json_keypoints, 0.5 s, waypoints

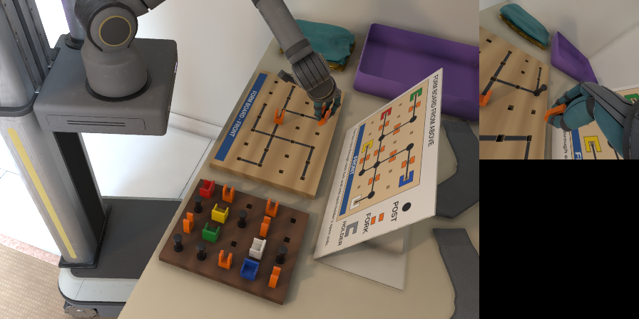R 552 2 871, 0 -1 -100, 77 64 0, 9, tips 12 28 104, 17 49 105, 3 50 105. Base. Camera 304 -762 1573, 4 65 -76, 100 0 6
{"arm": {"points": [551.2, 3.2, 990.5, 540.3, -7.0, 870.5, 562.8, 11.7, 870.5], "thumb": [12.2, 28.0, 104.3], "index": [17.0, 49.2, 105.4], "middle": [3.0, 50.5, 105.1]}, "base": [0.0, 0.0, 0.000]}

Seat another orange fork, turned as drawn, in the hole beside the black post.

{"arm": {"points": [589.2, 123.1, 972.1, 585.0, 114.1, 852.0, 594.1, 132.0, 852.1], "thumb": [13.7, 42.1, 99.5], "index": [16.9, 39.3, 101.6], "middle": [3.3, 47.0, 103.6]}, "base": [-0.1, 0.0, 0.000]}
